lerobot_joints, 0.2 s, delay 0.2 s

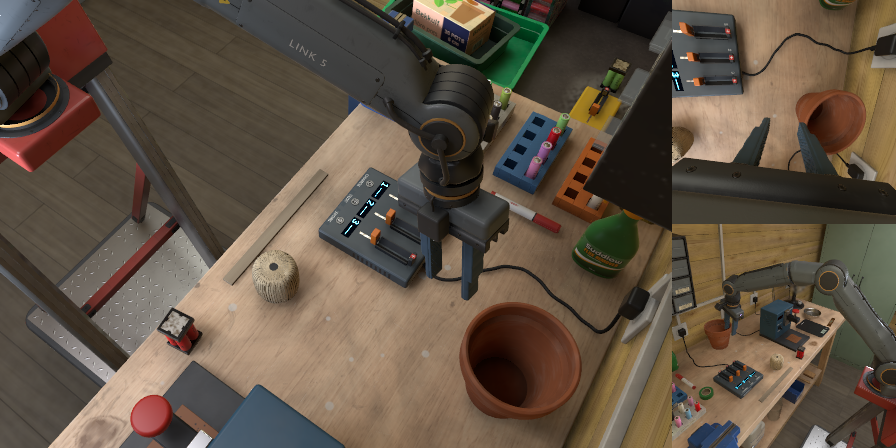R joints -11 41 71 -9 57 -66, 790 115 178, 22 -9 -97, 96 -15 23, 48. Torso joints 672. Camera 869 -256 877, -31 43 -85, 82 57 -2
{"j1.pos": -11.2, "j2.pos": 41.0, "j3.pos": 71.0, "j4.pos": -8.8, "j5.pos": 56.8, "j6.pos": -65.5, "grip.pos": 38, "t1.pos": 672.5}

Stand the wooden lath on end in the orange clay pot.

{"j1.pos": -17.4, "j2.pos": 34.2, "j3.pos": 85.9, "j4.pos": -16.0, "j5.pos": 56.1, "j6.pos": -57.6, "grip.pos": 38, "t1.pos": 672.4}
